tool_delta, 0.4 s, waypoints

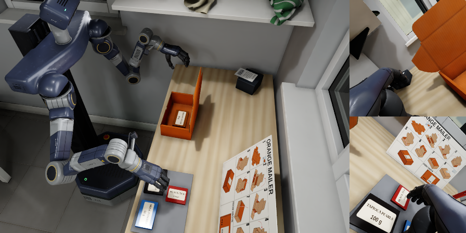R -98 962 479, 0 100 0, 98 0 -19, 83, tips 15 -2 125, 21 96 126, 4 96 125, -13 96 122, -28 97 106. L 13 896 1122, 40 91 -13, -86 42 28, 72, tips 15 -3 124, 21 -91 125, 4 -91 126, -13 -91 121, -27 -89 109. Base. Camera 1872, -1 76 65, 100 1 0

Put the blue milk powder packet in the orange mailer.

R394491503500499499501i500500500m500500500r500500500l500500500 L500500500500500500501t500500500i500500500m500500500r500500500l499497499 B500500500
